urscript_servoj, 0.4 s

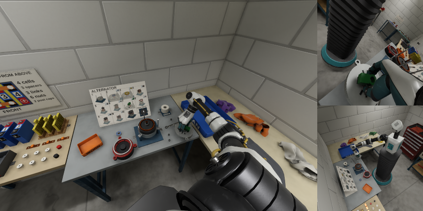R joints 15 52 69 85 -102 -104, 345 -499 78, 0 0 -100, -3 100 0, 33, tips 15 23 124, 24 71 126, 6 71 125, -10 43 56, -22 42 51. Torso joints 443. Base. Head -37 41. Camera 60 -57 733, 60 -45 -66, -60 -80 0
servoj([0.2614, 0.9046, 1.1984, 1.4804, -1.7796, -1.8176])
rq_move(167)
set_thumb([0.015, 0.023, 0.124])
set_index([0.024, 0.071, 0.126])
set_middle([0.006, 0.071, 0.125])
set_ring([-0.010, 0.043, 0.056])
set_little([-0.022, 0.042, 0.051])
set_torso([0.443])
set_base([0.000, 0.000, 0.0000])
set_head([-0.6466, 0.7218])

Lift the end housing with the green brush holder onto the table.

servoj([0.2821, 0.8684, 1.1391, 1.4313, -1.7751, -1.8645])
rq_move(207)
set_thumb([0.018, 0.056, 0.111])
set_index([0.022, 0.052, 0.120])
set_middle([0.005, 0.055, 0.119])
set_ring([-0.011, 0.043, 0.056])
